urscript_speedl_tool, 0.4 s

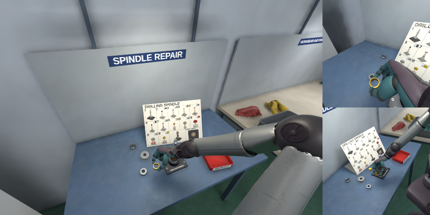R -25 630 367, -46 82 -35, -60 0 80, 18, tips 15 23 124, 15 66 126, 6 44 64, -10 43 56, -22 42 51. Base. Camera 765, 0 58 81, 100 0 0

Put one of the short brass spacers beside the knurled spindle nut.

speedl(in_tool([-0.095, -0.002, 0.178, 0.01, 0.00, -0.04]), a=5)
rq_move(248)
set_thumb([0.000, 0.013, -0.003])
set_index([0.001, -0.009, -0.005])
set_middle([0.000, 0.002, -0.002])
set_ring([0.000, 0.000, 0.000])
set_little([0.000, 0.000, 0.000])
set_base([0.000, 0.000, 0.000])
